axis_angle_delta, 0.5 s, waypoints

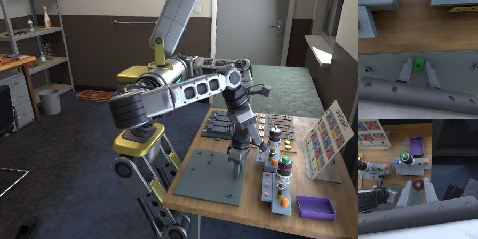R 447 -252 280, 45 12 -88, 26 -96 0, 25. L 387 -84 23, 0 0 -100, -24 -97 0, 26. Base. Camera 472 -1044 703, -29 86 -43, 95 32 -2

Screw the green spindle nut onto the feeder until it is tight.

right position: 0.0 0.0 0.0; gripper: 1.3
left position: 0.8 0.8 5.2; rotation: 0.00 -0.01 1.00 10.5; gripper: 1.6
base: 0.0 0.0 0.0
